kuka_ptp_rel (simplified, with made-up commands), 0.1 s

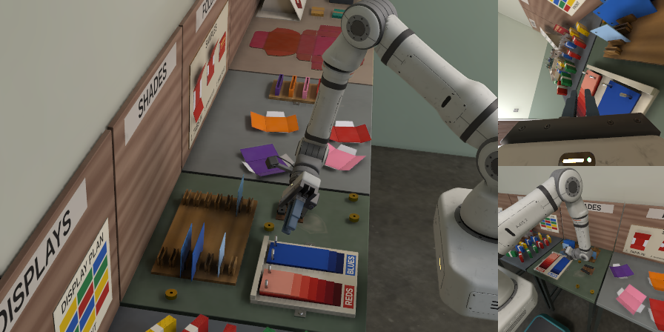R joints 28 57 113 65 72 72, 491 -12 100, 11 92 -37, 43 -38 -82, 14. Torso joints 603. Base. Camera 413 1366 1067, 11 -85 -51, -99 -16 5

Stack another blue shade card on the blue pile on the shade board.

PTP_REL {A1 -1.38, A2 -0.37, A3 -2.30, A4 -0.98, A5 -0.58, A6 -0.38}
